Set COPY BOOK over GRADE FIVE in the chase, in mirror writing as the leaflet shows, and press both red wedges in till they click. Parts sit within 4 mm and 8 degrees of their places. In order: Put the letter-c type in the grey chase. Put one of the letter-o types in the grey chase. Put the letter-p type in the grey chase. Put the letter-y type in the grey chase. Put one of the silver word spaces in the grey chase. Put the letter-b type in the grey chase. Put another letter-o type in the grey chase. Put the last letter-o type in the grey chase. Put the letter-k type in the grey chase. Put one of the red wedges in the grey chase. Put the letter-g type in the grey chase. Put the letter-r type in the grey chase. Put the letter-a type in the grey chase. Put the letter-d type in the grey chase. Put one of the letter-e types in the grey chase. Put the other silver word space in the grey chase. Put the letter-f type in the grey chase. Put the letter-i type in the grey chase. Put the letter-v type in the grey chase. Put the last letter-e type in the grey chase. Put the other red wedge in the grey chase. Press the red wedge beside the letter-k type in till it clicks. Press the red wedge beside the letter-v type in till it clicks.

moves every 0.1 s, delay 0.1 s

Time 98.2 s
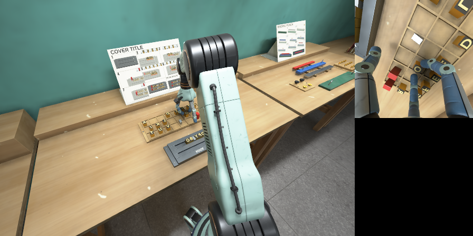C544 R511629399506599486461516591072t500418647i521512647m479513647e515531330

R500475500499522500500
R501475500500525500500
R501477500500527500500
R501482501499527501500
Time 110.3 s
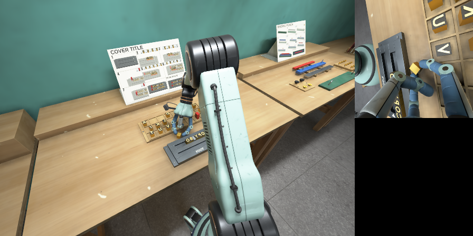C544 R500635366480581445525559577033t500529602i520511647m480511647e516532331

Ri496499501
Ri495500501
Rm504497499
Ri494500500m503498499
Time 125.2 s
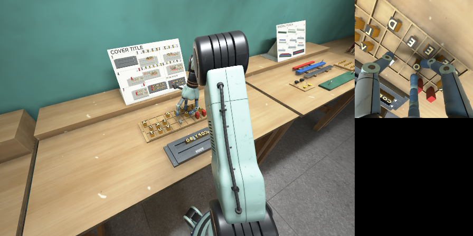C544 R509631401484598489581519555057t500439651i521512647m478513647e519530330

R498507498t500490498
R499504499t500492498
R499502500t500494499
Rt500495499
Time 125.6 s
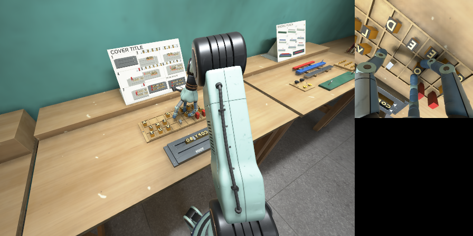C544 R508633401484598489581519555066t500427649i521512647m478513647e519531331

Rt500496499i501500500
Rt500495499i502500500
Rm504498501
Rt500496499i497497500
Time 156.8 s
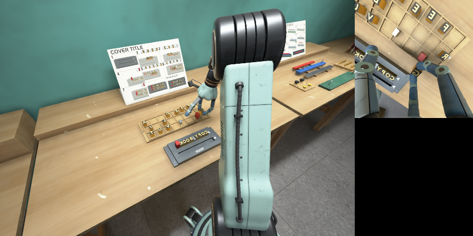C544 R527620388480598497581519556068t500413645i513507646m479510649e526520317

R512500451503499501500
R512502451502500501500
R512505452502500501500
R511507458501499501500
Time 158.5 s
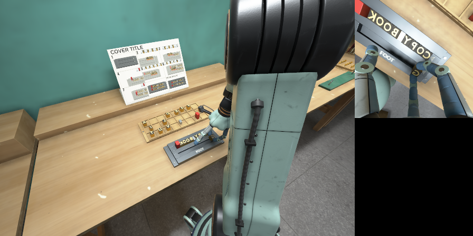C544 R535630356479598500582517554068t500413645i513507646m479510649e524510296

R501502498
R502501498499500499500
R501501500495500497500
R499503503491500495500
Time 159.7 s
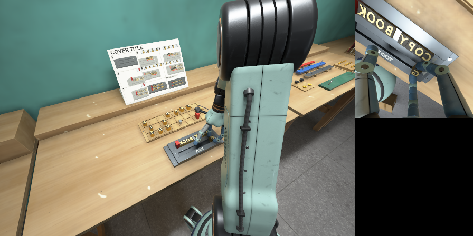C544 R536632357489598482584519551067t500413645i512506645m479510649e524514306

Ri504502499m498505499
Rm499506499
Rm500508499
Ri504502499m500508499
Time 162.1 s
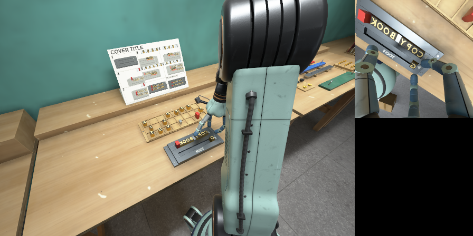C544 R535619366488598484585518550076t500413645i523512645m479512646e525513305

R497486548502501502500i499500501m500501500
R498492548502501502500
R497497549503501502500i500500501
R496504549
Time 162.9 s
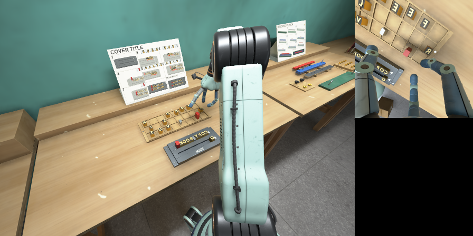C544 R532619406485598488585519549076t500413645i522512647m479512646e529532333

R496524515502500501500
R497517505
R498509500
R499504500
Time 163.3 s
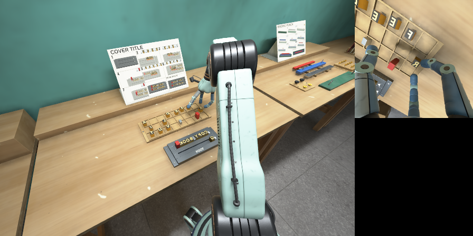C544 R531627412484598490585519549076t500413645i522512647m479512646e529536337

R500502500
hold
hold
R499505499501501500500
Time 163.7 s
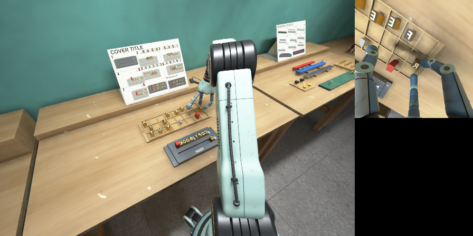C544 R530628412484598490585519549076t500413645i522512647m479512646e529536337

R497510498
R496511497
R497509498
R498507499
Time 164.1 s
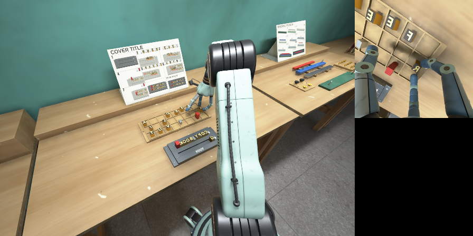C544 R529632411484598491586519548076t500413645i522512647m479512646e529536337

R498504500
R499502500
hold
hold
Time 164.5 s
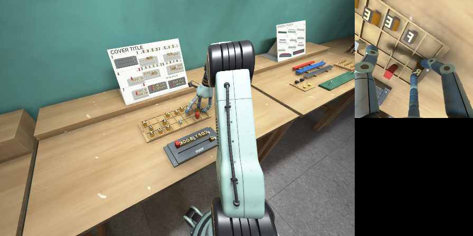C544 R529633411484598491586519548076t500413645i522512647m479512646e528536338

Ri496498501m503498501
hold
Ri496498500m504498500
Ri495497499m505497499
hold
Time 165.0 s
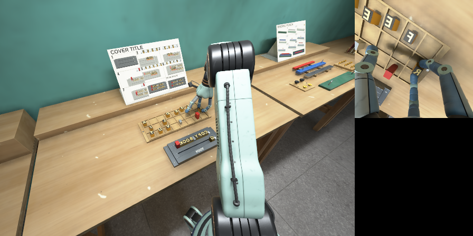C544 R529633411484598491586519548071t500413645i519511648m481511647e528536338

Rm504498499
Ri495498499m505497499
Ri493498498m505498499
Ri492498497m506498499
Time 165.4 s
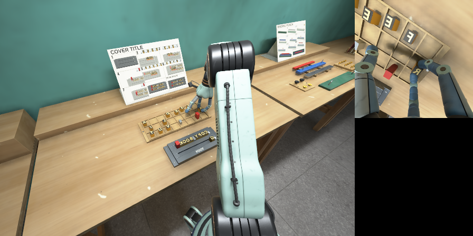C544 R529633411484598491586519548068t500413645i517509647m483509647e528536338

Ri491499496m507499498
Rm509500497
Ri491500496m510500496
R500498500
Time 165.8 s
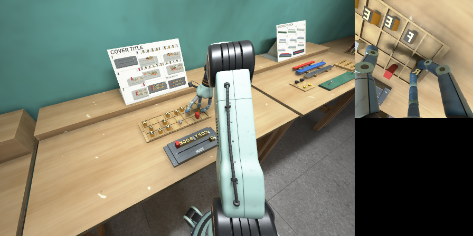C544 R529633411484598491586519548067t500413645i516508647m483508648e528536338

R500491498500500501500
R500482494501500501500
R501477480502500501500
R502476465502500501500
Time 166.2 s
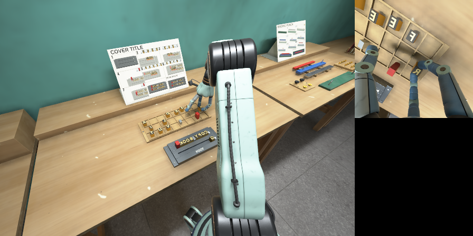C544 R529630410483598492585519549067t500413645i516509647m484509647e528534335

R503480455503501501500
R504486450503500502500
R503492447503500502500
R503495447503500502500
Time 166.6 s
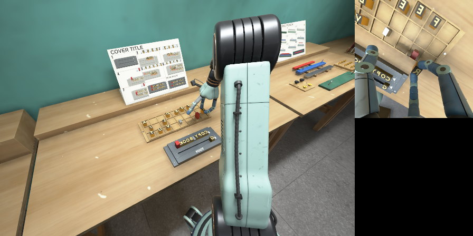C544 R530621389480598497585519549067t500413645i516509647m484509647e526517313

R503498446503500502500
R504501447503500502500
R503504450503500502500
R503507454502500501500
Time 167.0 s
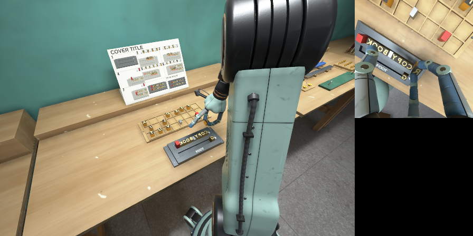C544 R531621366477597503585518550067t500413645i516509647m484509647e523510294

R502510466501500501500
R501510481
R501508492500500500500
R501504498
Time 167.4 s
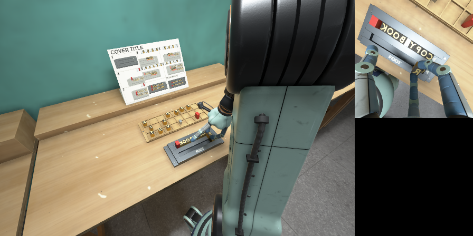C544 R532625354475597506584519550067t500413645i516509647m483509647e522508288

R500502499
hold
hold
hold
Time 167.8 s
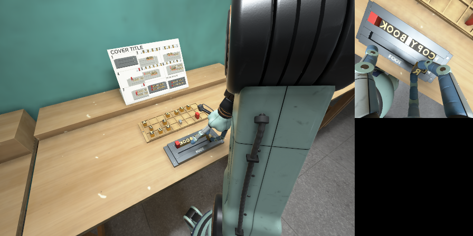C544 R532626353476597506584518550067t500413645i516509647m483509647e522508288

R500505500
R500510500499501500500
R500510500
R500507501
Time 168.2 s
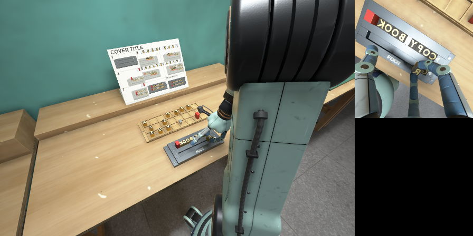C544 R532629353476597505585519549067t500413645i516509647m483509647e523509291

R500505500
R500504499
R501502498
R501501497
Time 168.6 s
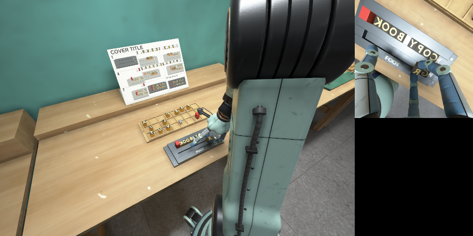C544 R532630353476597505585519550067t500413645i516509647m483509647e523509292

R500501499496500498500
R499502502491500495500
R499504505487500493500i492499497m502498499
R499504506487500493500m503497498
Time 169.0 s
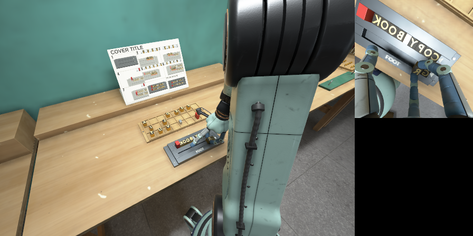C544 R532631353482598494586519547068t500413645i516509647m484510647e523510297

R500504504492500496500m504496497
R501503502m507496497
Rm509497496
Rm510500497
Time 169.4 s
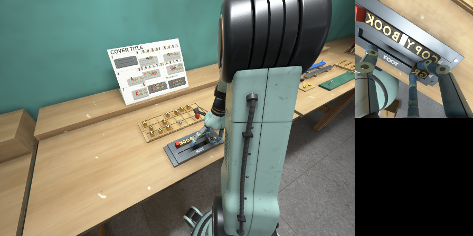C544 R532632355485598487587519546066t500413645i515507646m482507647e524512301

hold
hold
Ri504502499m496501499
hold
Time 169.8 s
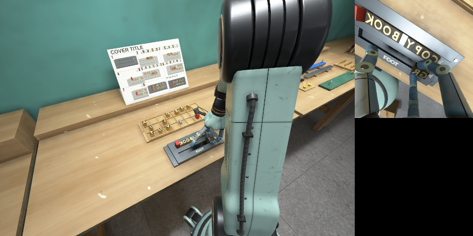C544 R532632354485598487587519546067t500413645i515508645m482508647e524512301

Rm496500499
Ri504502500m495502500
Ri506503501m497502500
Ri507504502m499502500
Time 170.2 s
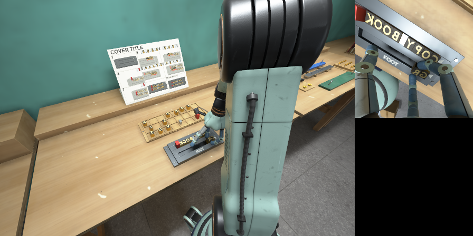C544 R532632354485598487587519546071t500413645i516508643m477510646e524512301

Ri508505503m501501501
Ri508505503
Ri508505503
Ri508505503
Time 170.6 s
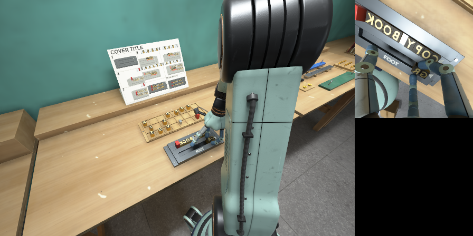C544 R532632354485598487587519546072t500413645i518509644m477511647e524512301

hold
hold
R499493502i508505503
R495484503
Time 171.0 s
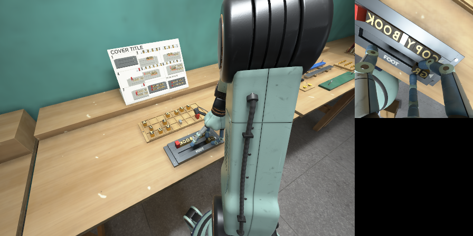C544 R532631355485598488587519546075t500413645i521511645m478511647e523512300

R485477506i508503502
R473473510i501500500
R463476514i497499500m501501500
R457482517501499501500
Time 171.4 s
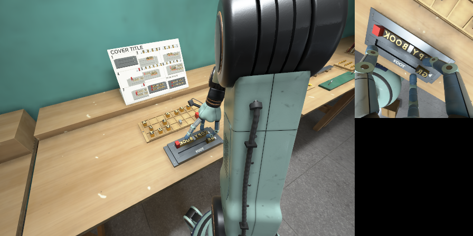C544 R522621359486598487587518546078t500413645i526514647m478511647e521510295

R455488518i496499500
R454491518
R454494518501499502500
R453496518
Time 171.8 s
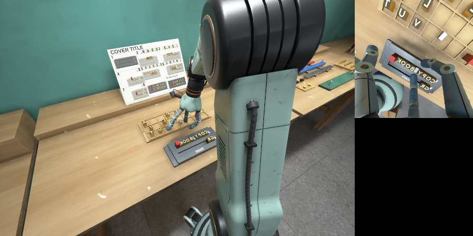C544 R502616366485598488586518548076t500413645i522513647m479512647e517512298

R453498518
R453500518
R453503518501499501500
R453505518
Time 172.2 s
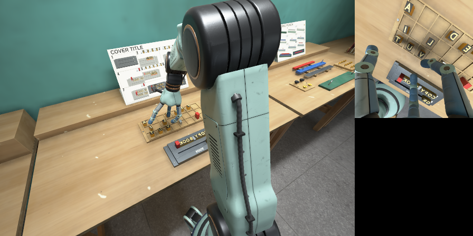C544 R484616373485598488586518548076t500413645i522513647m479512647e513515304

R453507518501499502500
R454510517
R458515515
R463519513501500501500
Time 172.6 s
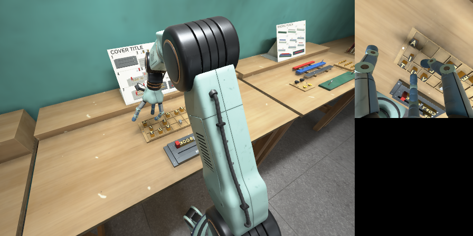C544 R464619381485598489585519550076t500413645i522513647m479512647e506521313

R475518508
R487516503
R495511501501500501500
R498506500
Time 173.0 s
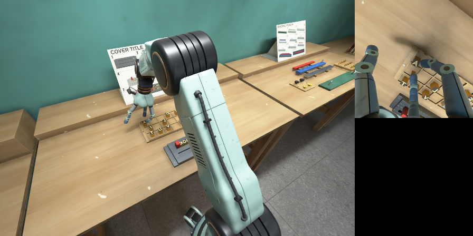C544 R455627383484598490585519550076t500413645i522513647m479512647e500528319

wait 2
R500500500
hold
R500501500
R499505499
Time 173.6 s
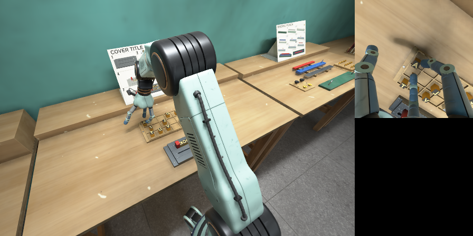C544 R455628383484598490585519550076t500413645i522513647m479512647e500528319

R497510498
R496511498
R496510498
R498507498
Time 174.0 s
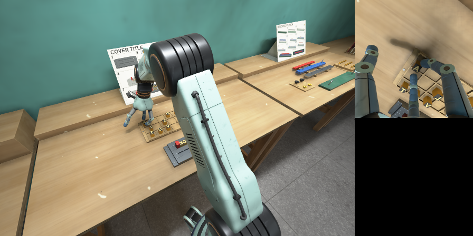C544 R453631383484598490584519550076t500413645i522513647m479512647e499529320

R499504499
hold
R500501500
hold
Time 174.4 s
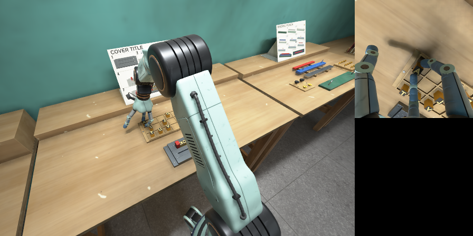C544 R453633382484598490584519550076t500413645i522513647m479512647e498530321

hold
Ri496498501m505498500
hold
Ri496497500
Ri495497499m504498499
hold
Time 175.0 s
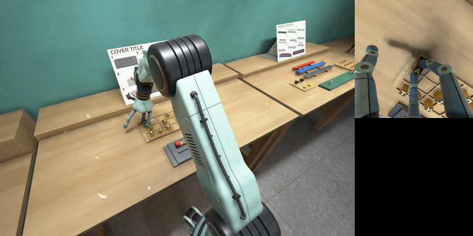C544 R453633382484598490585519550070t500413645i518511648m482510647e498530321

Ri495497498m505497498
Ri493497498m507497498
Ri492497497
Ri491498497m508498497
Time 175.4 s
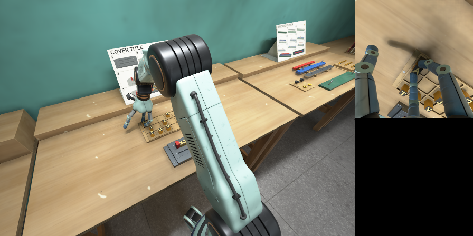C544 R453633382484598490585519550068t500413645i517509647m483508647e498530321

Ri490499496
Ri490500496m510500496
hold
R500498500
